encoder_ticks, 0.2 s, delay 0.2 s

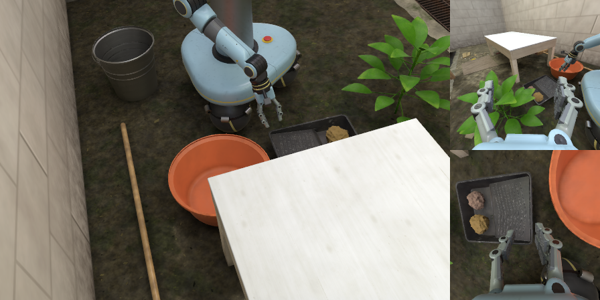R joints -2 -4 82 -5 -45 -140, 358 -218 219, 32 -1 -95, -59 -79 -19, 40. L joints 9 43 73 -50 76 -114, 464 352 520, 39 -90 -18, -92 -38 -11, 104. Torso joints 141. Camera 1078 -1166 1413, -48 46 -75, 76 65 -9
2026,2008,2983,1990,1538,451,40,2155,2539,2881,1477,2911,749,104,141

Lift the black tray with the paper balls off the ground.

2038,2006,3007,1990,1541,450,40,2153,2561,2915,1509,2892,739,104,98
